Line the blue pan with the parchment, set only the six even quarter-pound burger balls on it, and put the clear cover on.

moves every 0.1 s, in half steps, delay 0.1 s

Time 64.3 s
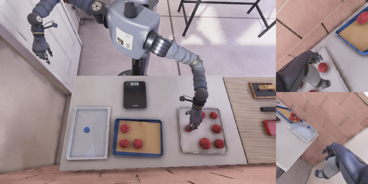C567 R370697388504597474513474404039t515510625i515584626m506544574r490540566l479539560e380662500 L600730301499600500502500600074t515498624i521409625m504409625r487408621l473407608e611709401

L594506543
L590504541
L570502532e493506516
L549502521e486520499
L526502509e488518495
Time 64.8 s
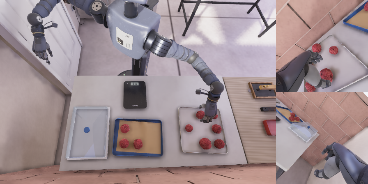C567 R370697388504597474513474404039t515510625i515584626m506544574r490540566l479539560e380662500 L621731311499600500502500600074t515498624i521409625m504409625r487408621l473407608e609710408

hold
L500500500
hold
hold
Le510486509
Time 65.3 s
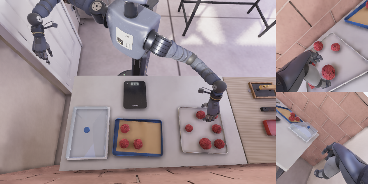C567 R370697388504597474513474404039t515510625i515584626m506544574r490540566l479539560e380662500 L624732312500600500502500600074t515498624i521409625m504409625r487408621l473407608e608712407

Le519466517
Le523456521
Le523452521
hold
hold
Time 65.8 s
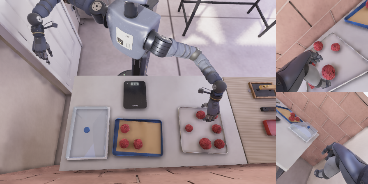C567 R370697388504597474513474404039t515510625i515584626m506544574r490540566l479539560e380662500 L624732312500600500502500600074t515498624i521409625m504409625r487408621l473407608e613702412

hold
hold
hold
L502520500e490518499
L502542500e476542495
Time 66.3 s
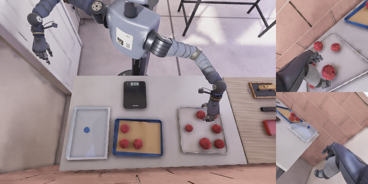C567 R370697388504597474513474404039t515510625i515584626m506544574r490540566l479539560e380662500 L624732312500600500502500600074t515498624i521409625m504409625r487408621l473407608e613702412

L502556500e465560490
L500560500e464554492
L500552500
L500538500
L500522502
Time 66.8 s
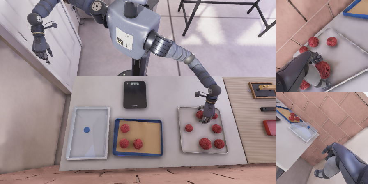C567 R370697388504597474513474404039t515510625i515584626m506544574r490540566l479539560e380662500 L625746312499600500502500600074t515498624i521409625m504409625r487408621l473407608e605714410

hold
hold
Lt500496500i500504500m500504500r500505500l500507501
Lt500488500i500512500m500512500r500513500l500514501
Li500512500m500512500l500507501
Lt500489500i500510500m500507500r500505500l500505500
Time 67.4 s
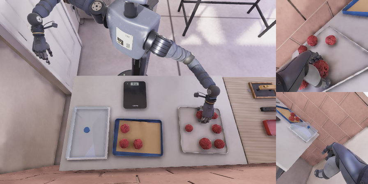C567 R370697388504597474513474404039t515510625i515584626m506544574r490540566l479539560e380662500 L624748312500600500502500600065t515493625i521414625m504414626r487414621l473415609e604715410

Lt500498500i500501500m500501500r500505500l500503500
Lt500498500i500501500m500501500r500506500l500506500
L500496498t500498500i500501500m500502500r500506500
L500476500
L500452500t500497500i500502500r500502500l500502500
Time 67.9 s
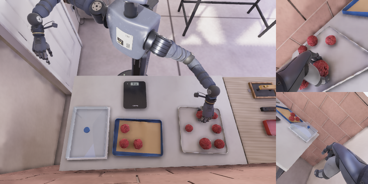C567 R370697388504597474513474404039t515510625i515584626m506544574r490540566l479539560e380662500 L624748312500600500502500600050t515486625i521421626m504421626r487425621l473423609e605715410

L496430500i500502500m500502500r500502500
L486420497t500497499l500502500
L461428490t500496499i500503499m500503499r500502500l500502500
L433446484
L411470479i500502500
